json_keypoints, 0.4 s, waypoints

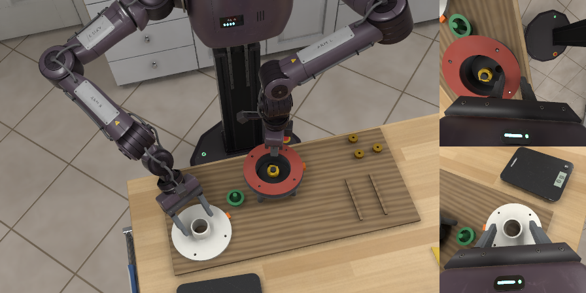R 574 -228 81, 52 31 -80, 50 -86 0, 72. L 405 23 104, 0 -1 -100, -95 31 0, 32. Base. Camera 1159 -160 1366, -53 2 -85, 17 98 -8
{"right": {"points": [511.7, -264.6, 176.6, 550.8, -188.2, 81.0, 597.1, -267.7, 80.7]}, "left": {"points": [405.2, 23.7, 223.7, 379.7, 30.9, 103.8, 429.6, 14.7, 103.7]}, "base": [0.0, 0.0, 0.000]}

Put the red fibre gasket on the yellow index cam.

{"right": {"points": [512.7, -262.4, 169.7, 551.8, -186.0, 74.0, 598.1, -265.5, 73.7]}, "left": {"points": [404.6, 24.1, 219.9, 384.0, 29.7, 100.0, 424.5, 16.6, 99.9]}, "base": [0.1, -0.1, 0.000]}
